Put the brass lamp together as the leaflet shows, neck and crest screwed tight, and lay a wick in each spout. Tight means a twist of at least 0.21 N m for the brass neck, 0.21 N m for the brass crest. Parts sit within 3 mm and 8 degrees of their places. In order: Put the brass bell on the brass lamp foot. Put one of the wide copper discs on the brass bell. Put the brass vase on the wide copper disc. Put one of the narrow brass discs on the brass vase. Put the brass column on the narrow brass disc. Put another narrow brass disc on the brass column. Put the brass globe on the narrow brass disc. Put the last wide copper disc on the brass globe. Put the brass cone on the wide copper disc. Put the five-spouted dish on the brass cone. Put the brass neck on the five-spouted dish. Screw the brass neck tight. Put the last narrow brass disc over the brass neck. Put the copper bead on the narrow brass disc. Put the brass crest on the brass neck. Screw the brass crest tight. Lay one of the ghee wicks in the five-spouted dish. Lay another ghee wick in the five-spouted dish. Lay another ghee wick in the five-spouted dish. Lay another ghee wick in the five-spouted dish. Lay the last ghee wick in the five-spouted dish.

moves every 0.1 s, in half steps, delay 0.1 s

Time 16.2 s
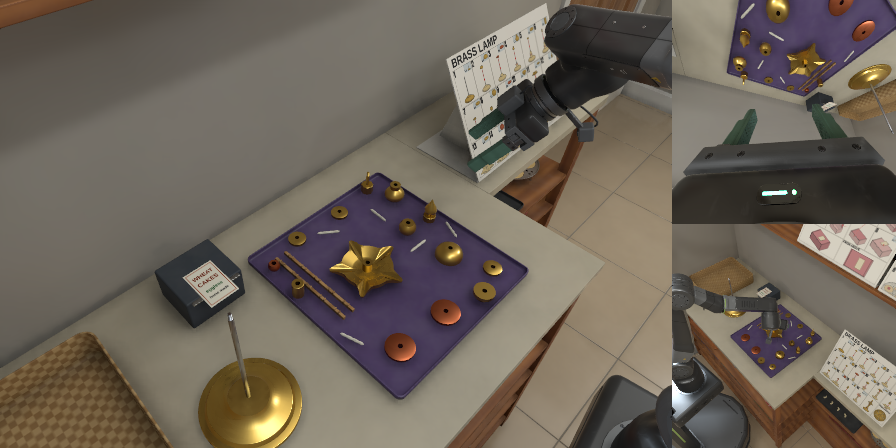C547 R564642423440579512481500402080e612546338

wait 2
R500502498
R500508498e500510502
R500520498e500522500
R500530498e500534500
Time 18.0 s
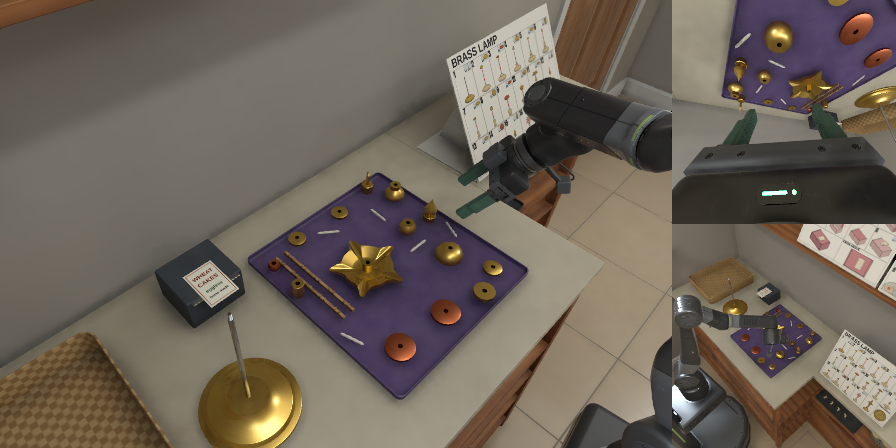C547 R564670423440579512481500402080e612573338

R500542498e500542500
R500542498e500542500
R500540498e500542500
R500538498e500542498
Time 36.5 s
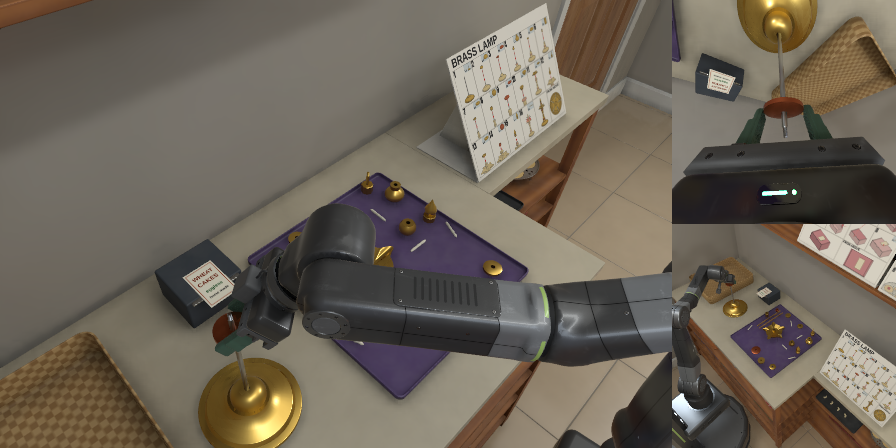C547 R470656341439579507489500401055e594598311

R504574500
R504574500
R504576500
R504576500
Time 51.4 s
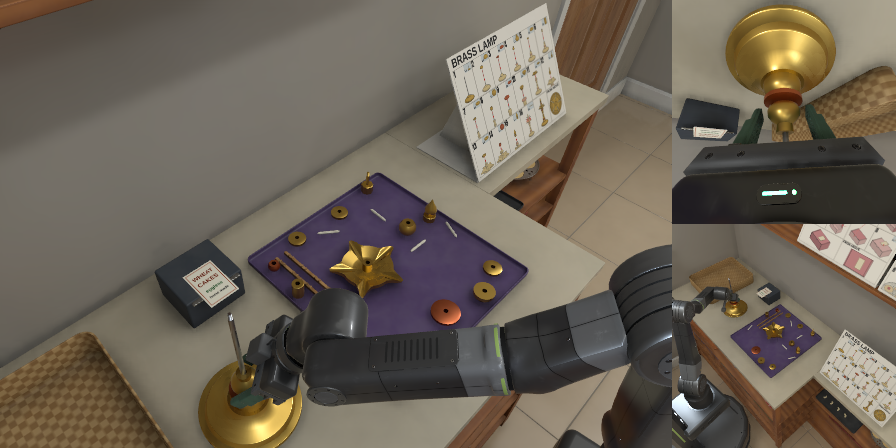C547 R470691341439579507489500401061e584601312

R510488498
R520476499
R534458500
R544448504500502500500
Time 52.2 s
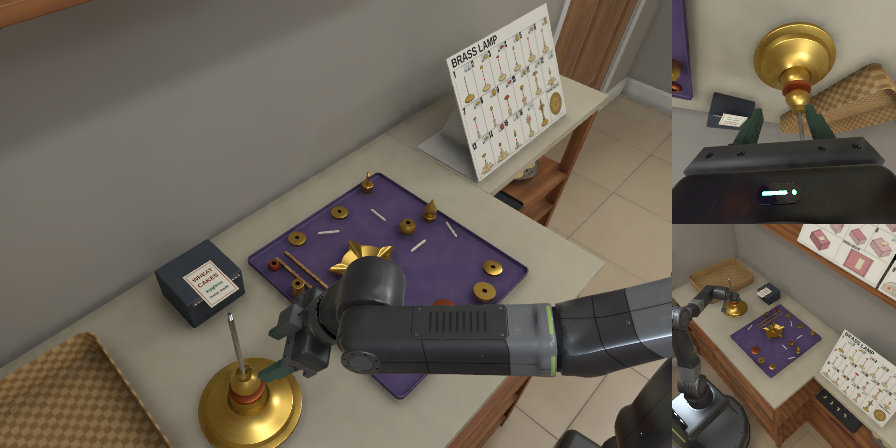C547 R482680348439579508487500401061e597598312

R533514620500512500500
R531520623500512498500
R531522623500512498500
R529522623500512500500
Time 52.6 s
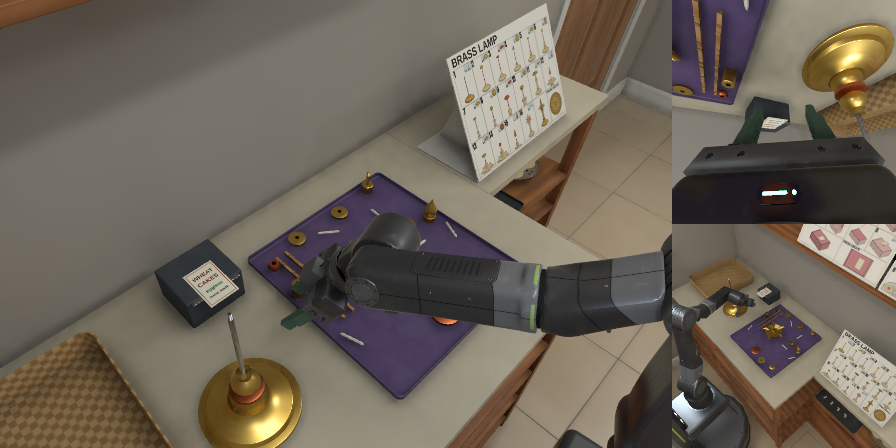C547 R489683374440579513479500402061e596598318

R529520623500510500500
R531520623502510500500
R531520621502512500500
R531520621500512500500
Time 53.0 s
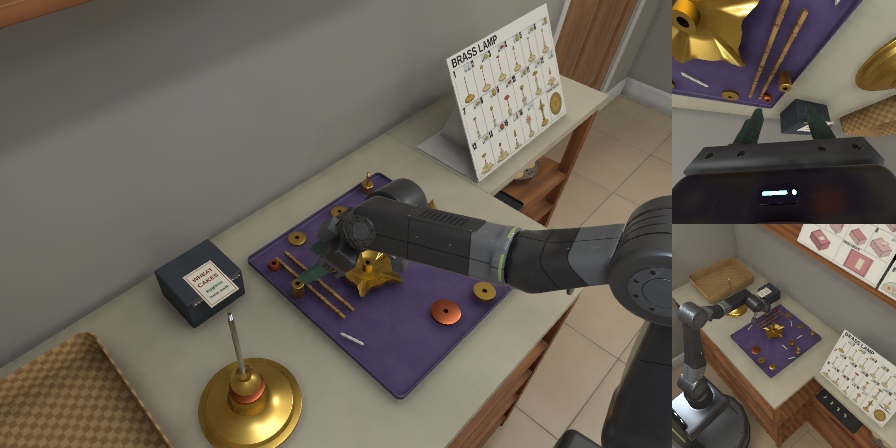C547 R495688400441579517472500404061e590601329

R529520621500512500500
R531520623502512500500
R531520621502512500500
R531518619500512500500
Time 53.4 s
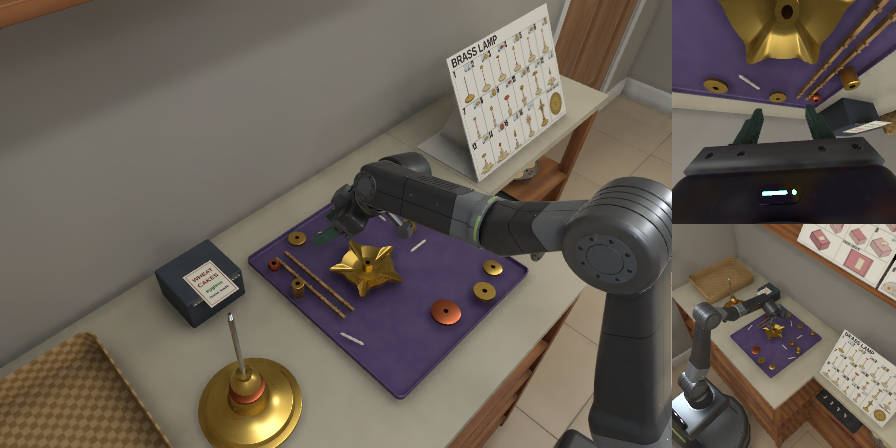C547 R501693426443579522464500407061e585607342

R527518611500510500500
R524516599502510500500
R517510573
R512504543502504500500
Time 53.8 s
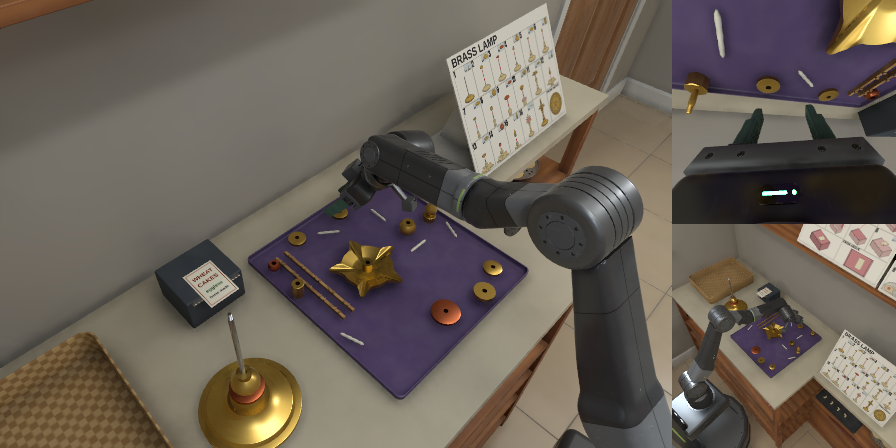C547 R506697449445579526457500410061e581615357

R507500518
R502500504
hold
hold
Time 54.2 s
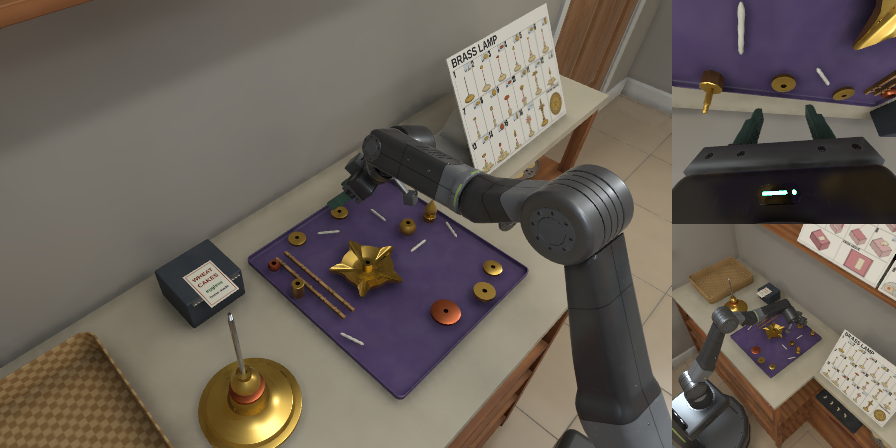C547 R508697453445579527456500410061e581617360

hold
hold
R498498496
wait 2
R500498496
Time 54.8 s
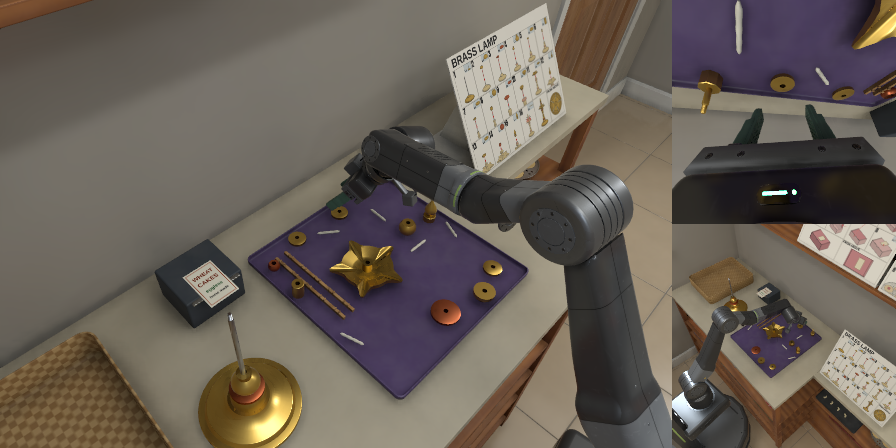C547 R507697453445579527456500410061e581617360

hold
hold
R500510498
R500524498
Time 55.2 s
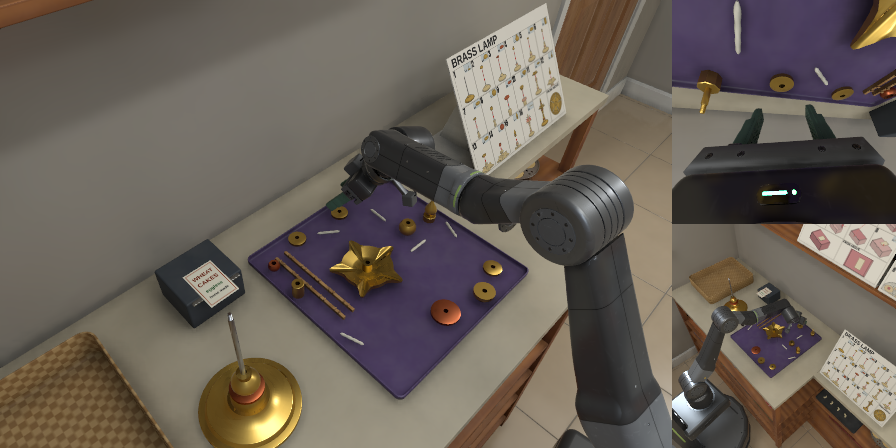C547 R507697453445579527456500410061e581617360

R500540498
R500546498
R502538498
R502524498
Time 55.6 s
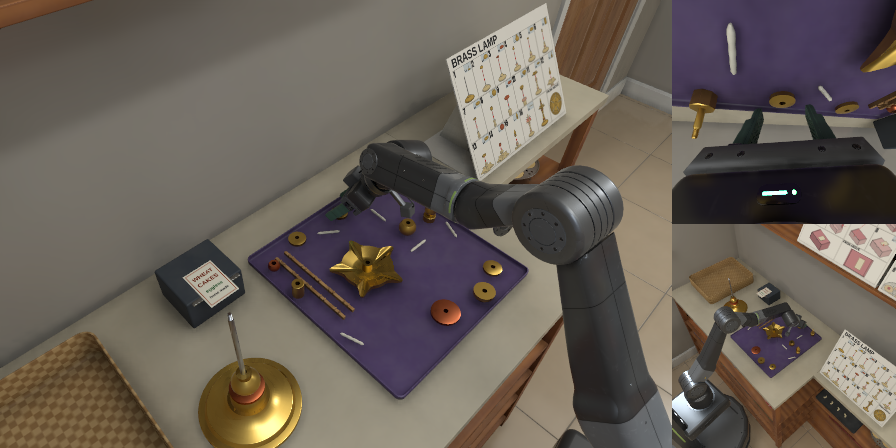C547 R507706453445579527456500410061e579619362

R502510498
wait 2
R500496498500500500460
R500498498500500500460
R500498498500500500460
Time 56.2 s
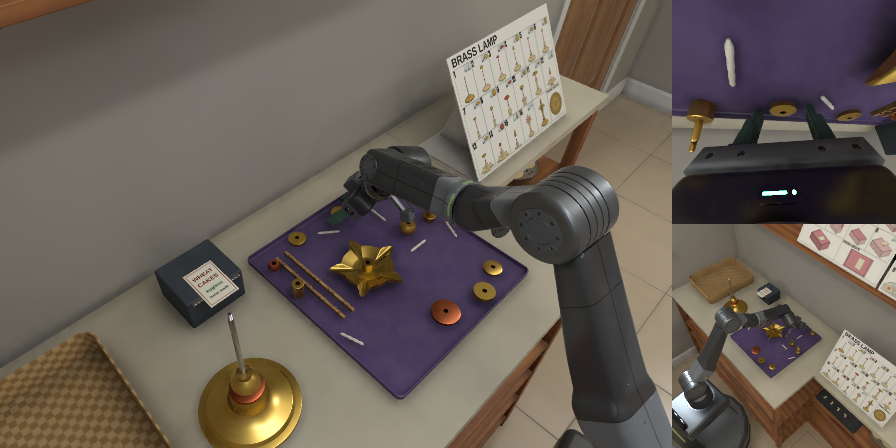C547 R507709453445579527456500410061e578620363

hold
hold
R500498498500500500460
R500498498500500500490
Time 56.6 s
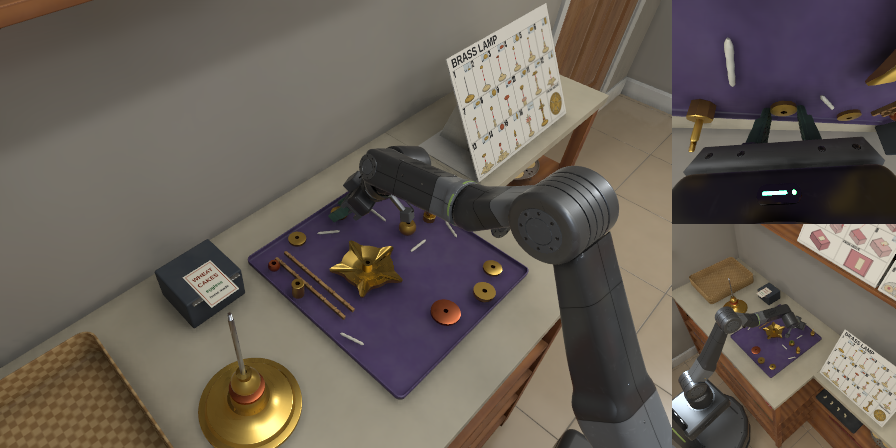C547 R507709453445579527456500410037e578620363

R500498498500500500490
R500496498500500500490
R500482498
R500464496
R497440482
R490426462500496500500
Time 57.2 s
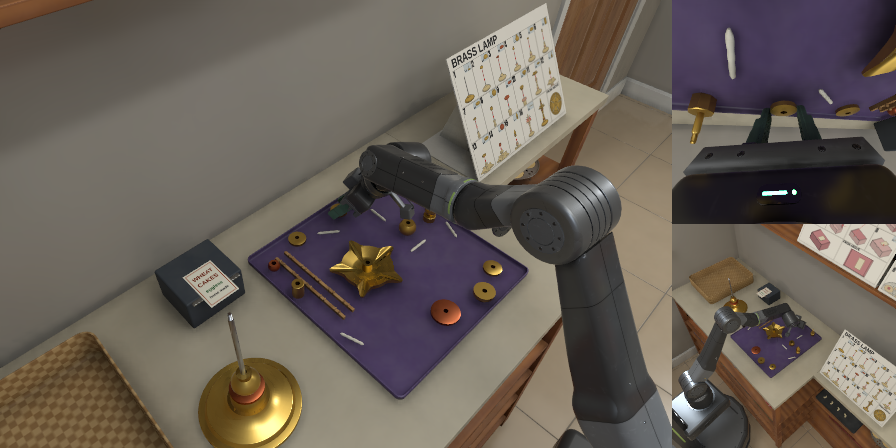C547 R507705453445579527456500410037e579619362

R481418435500494500500
R474422417500492500500
R468428402500490500500
R465432394500488500500
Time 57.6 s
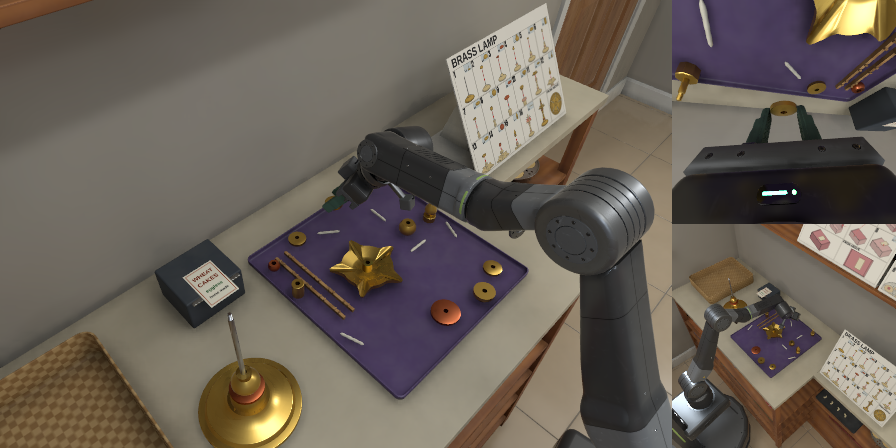C547 R503689441444579525459500409037e583611351

R465434388500488500500
R465434388500488502500
R465432388500488502500
R465432388500488500500
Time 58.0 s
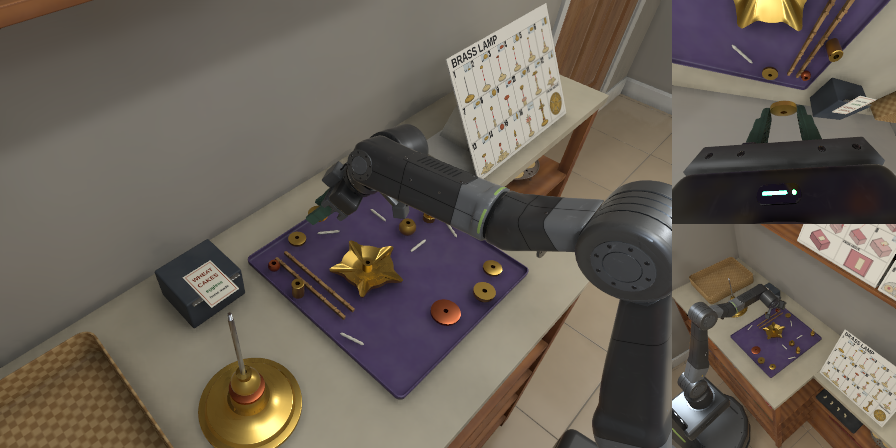C547 R495675418442579520467500406037e587604337

R465434388500488500500
R465436390498488500500
R465434390498488500500
R465432388500490500500
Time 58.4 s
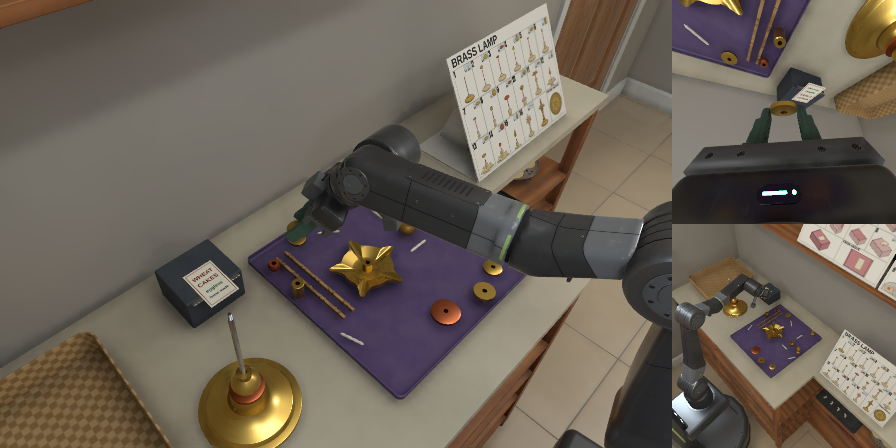C547 R488662394440579515475500403037e592600325

R465432388500490500500
R465434388500488502500
R465440388500488502500
R465446386500490500500
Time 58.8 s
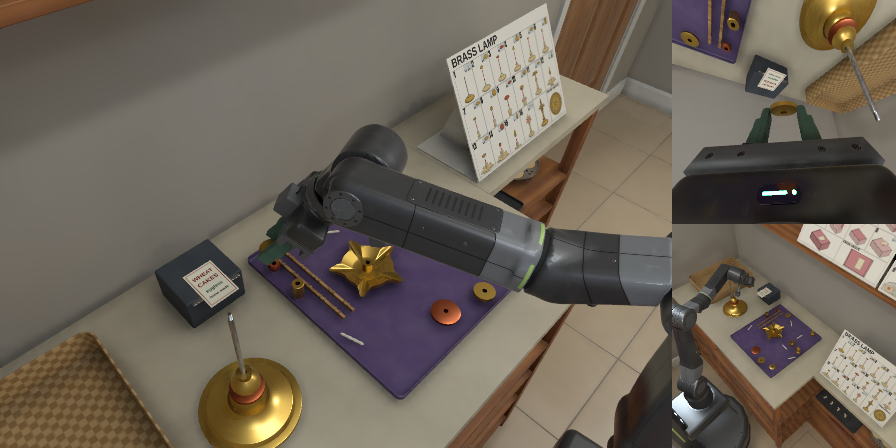C547 R480648371440579511483500402037e596598318

R465458390498492500500
R469472398498494500500
R477486425
R486496453
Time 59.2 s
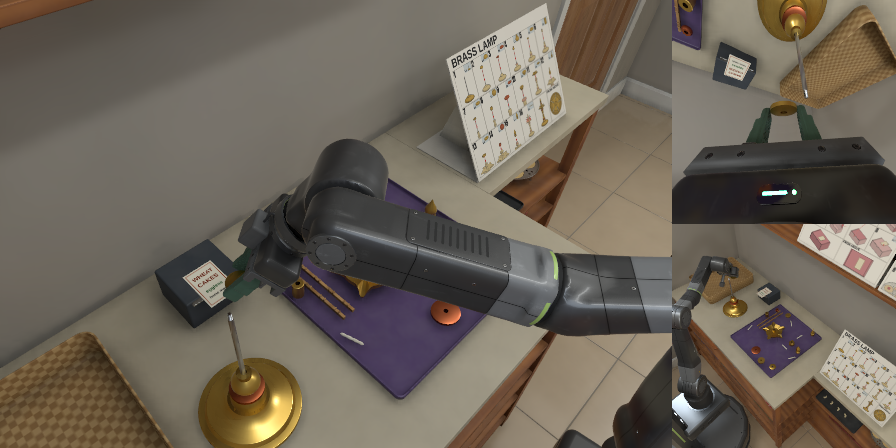C547 R472639347439579507488500401037e595598313

R495500480
hold
hold
hold
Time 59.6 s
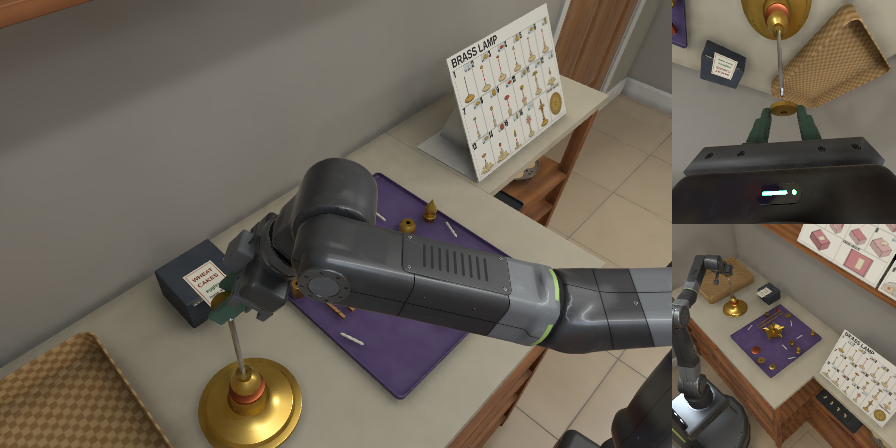C547 R470639341439579507489500401037e595598311

hold
hold
R504498502
hold
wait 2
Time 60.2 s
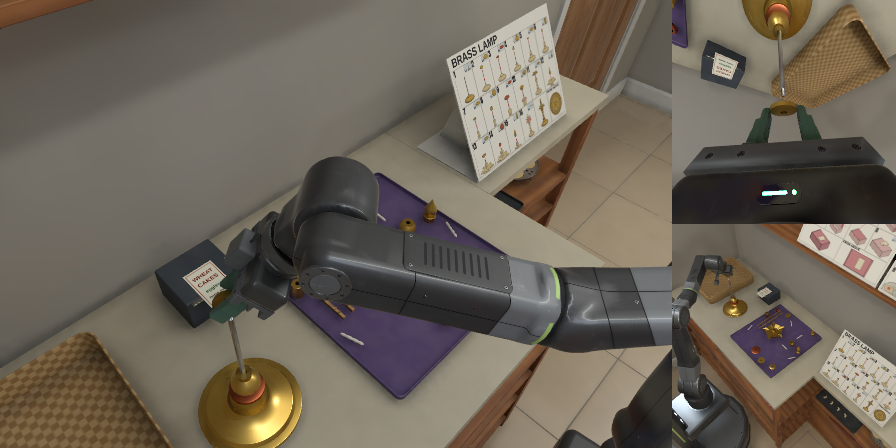C547 R470639341439579507489500401037e595598311

R502512502
R500524502
R500530500
R502528500
R504528500
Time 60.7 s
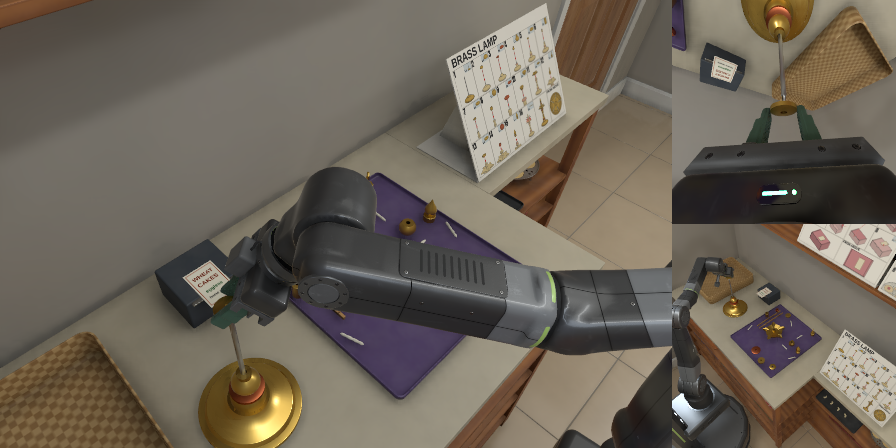C547 R470642342439579507489500401037e595598311

R504530500
R502546500
R500564500
R502574500
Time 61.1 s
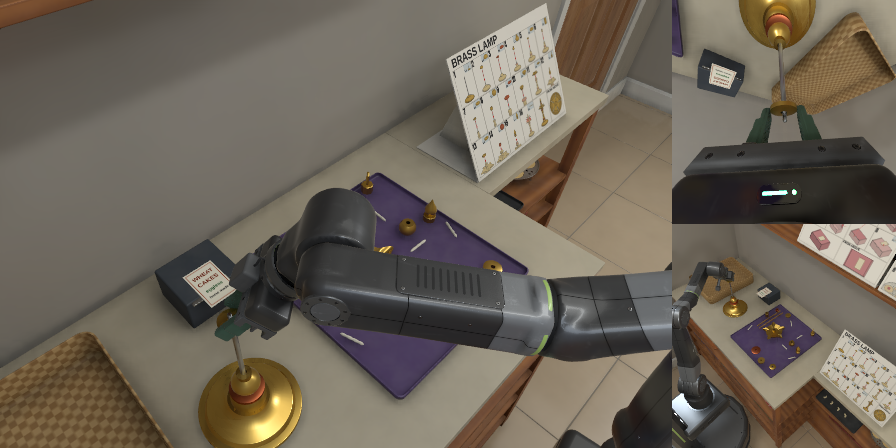C547 R470651342439579506489500401037e594598311

R502578500
R502578500
R502576500
R502570500
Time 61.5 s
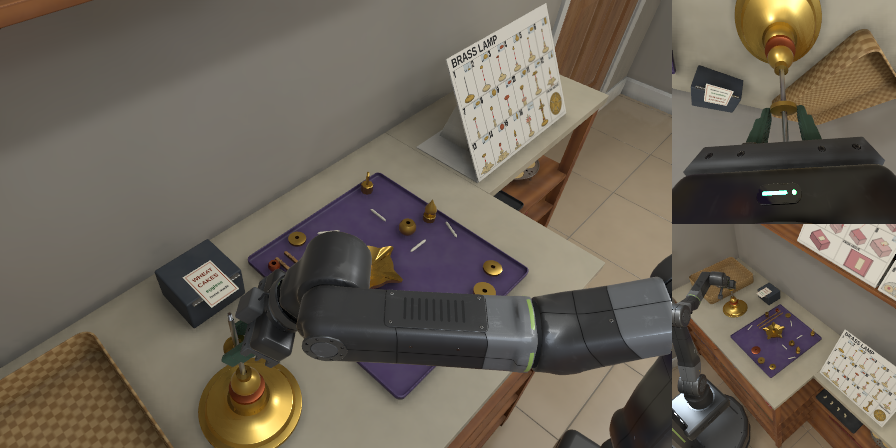C547 R470667341439579507489500401037e592599312

R502560500
R502540500
R502524500
hold
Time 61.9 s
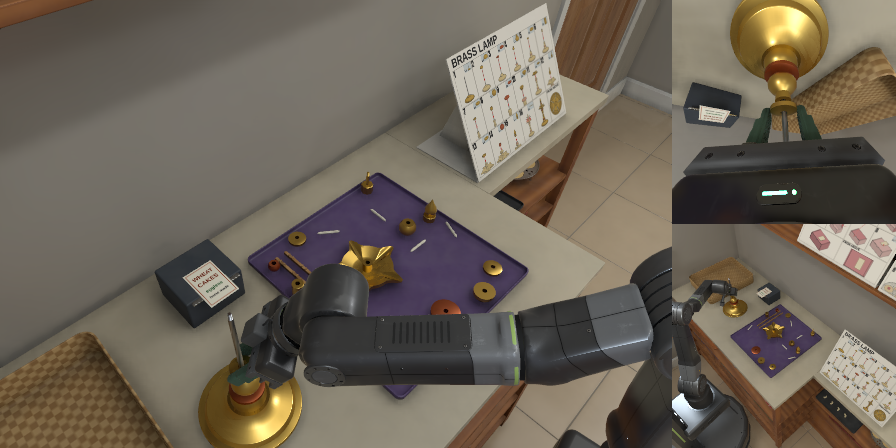C547 R470680341439579507489500401037e588600312

R502502500
hold
hold
R502500500500500500516
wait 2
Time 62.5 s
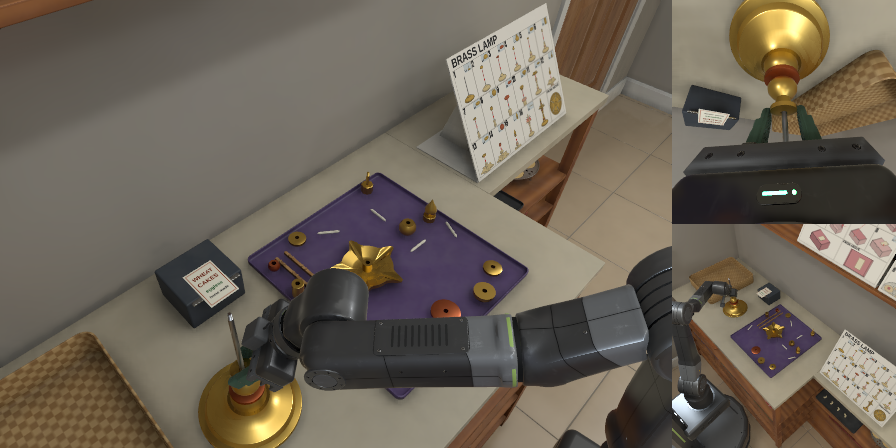C547 R470682341439579507489500401037e588600312

hold
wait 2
R508492500
R516480499
R528466499
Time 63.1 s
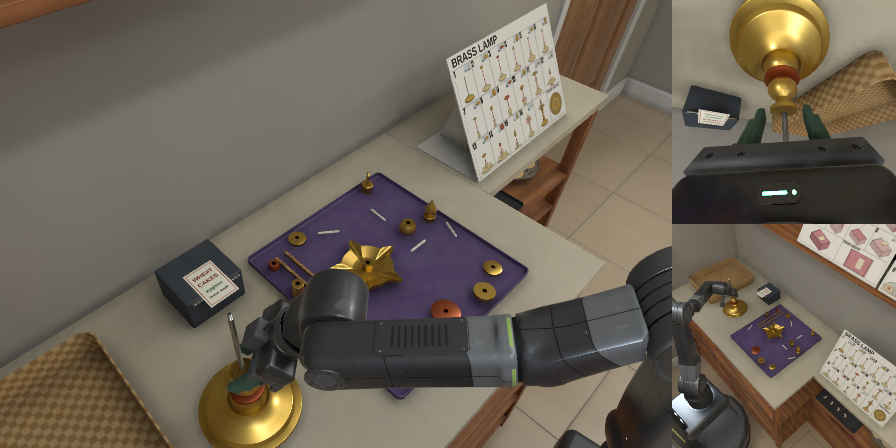C547 R470681341439579507489500401053e588600312

R538452500
R544452512500500502493
R539468532
R531492561
